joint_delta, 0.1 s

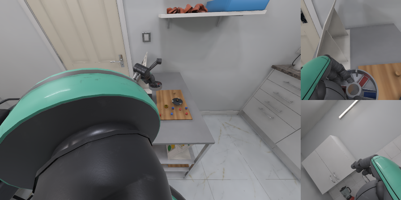R joints 49 12 7 128 13 -70 74, 511 -246 642, 82 57 4, 51 -76 40, 96, tips 15 -12 123, 21 106 124, 4 106 125, -13 107 122, -28 104 102. L joints -14 32 50 117 24 -81 62, 348 611 195, 48 -9 -88, -18 -98 0, 14, tips 16 -26 124, 15 -67 125, 7 -45 63, -10 -42 56, -22 -41 51. Torso joints 352. Base. Head 63 40. Camera 53 76 569, 33 69 -65, 89 -45 -3

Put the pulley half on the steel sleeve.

R500500499499499500500500 L452476598473608540366486t502481494i503519493m500500500r500500500l500500500 B500500500
